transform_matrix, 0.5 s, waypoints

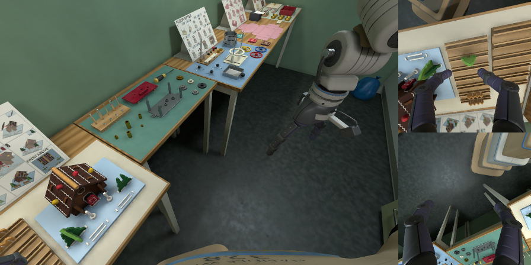R 294 -329 312, 0 0 -100, -11 99 0, 123, tips 0 -70 146, 0 70 147. L 208 418 143, -1 1 -100, -59 81 2, 50, tips 0 34 146, 0 -33 146. Base. Camera 89 -19 675, 63 -17 -76, -26 -97 0
right matrix: -0.994 -0.113 0.000 0.294 -0.113 0.994 0.001 -0.329 0.000 0.001 -1.000 0.312; gripper: 0.123; thumb: 0.000 -0.070 0.146; index: 0.000 0.070 0.147
left matrix: -0.810 -0.586 -0.015 0.208 -0.586 0.810 0.013 0.418 0.005 0.019 -1.000 0.143; gripper: 0.050; thumb: 0.000 0.034 0.146; index: 0.000 -0.033 0.146
base: 0.000 0.000 0.000

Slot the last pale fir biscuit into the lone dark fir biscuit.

right matrix: -0.994 -0.113 0.006 0.295 -0.112 0.994 0.002 -0.329 -0.006 0.001 -1.000 0.311
left matrix: -0.718 -0.696 0.001 0.198 -0.696 0.718 0.000 0.432 -0.001 0.000 -1.000 0.118; gripper: 0.051; index: 0.000 -0.034 0.146
